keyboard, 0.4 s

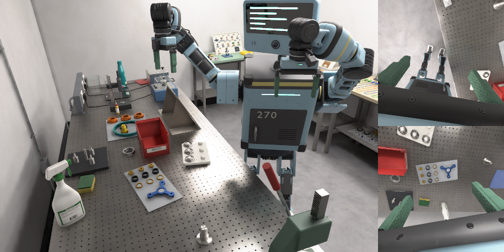R -112 300 1102, -1 99 -11, 60 -8 -80, 110. L 346 355 893, 0 100 0, -98 0 18, 110. Base. Camera 833, -2 46 89, 100 5 0

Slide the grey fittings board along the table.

R> a76 f33 w38 k4 e33 l4
